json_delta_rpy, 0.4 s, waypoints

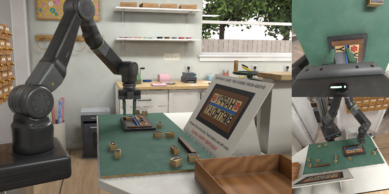R 536 185 57, 0 0 -100, 95 -30 0, 37. Camera -27 -1054 355, 46 87 -16, 88 -47 0

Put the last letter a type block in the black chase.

{"arm": {"position": {"x": -11.3, "y": -63.4, "z": 29.2}, "rotation": {"roll": -0.1, "pitch": 0.0, "yaw": -15.8}, "grip": 0.42}}
